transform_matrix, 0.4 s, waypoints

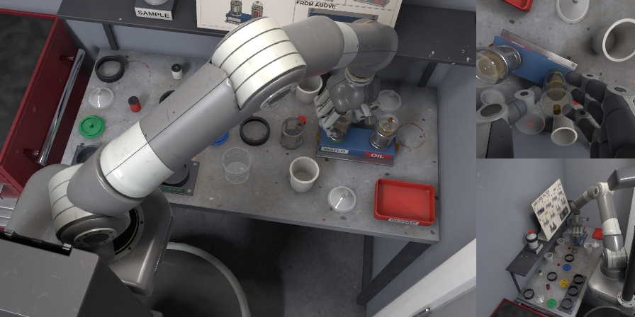R 495 -407 128, -1 2 -100, -46 89 2, 46, tips 0 -34 176, 30 23 177, 0 35 179, -30 22 177. Base. Camera -183 -330 1199, 43 12 -90, 24 -97 -1
matrix: -0.890 -0.456 -0.009 0.495 -0.456 0.890 0.016 -0.407 0.000 0.018 -1.000 0.128; gripper: 0.046; thumb: 0.000 -0.034 0.176; index: 0.030 0.023 0.177; middle: 0.000 0.035 0.179; ring: -0.030 0.022 0.177
base: 0.000 0.000 0.000

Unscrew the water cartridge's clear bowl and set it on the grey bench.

matrix: -0.894 -0.447 -0.008 0.494 -0.447 0.894 0.017 -0.406 0.000 0.019 -1.000 0.127; gripper: 0.062; thumb: 0.000 -0.043 0.176; index: 0.030 0.038 0.178; middle: 0.000 0.042 0.179; ring: -0.030 0.038 0.178
base: 0.000 0.000 -0.001
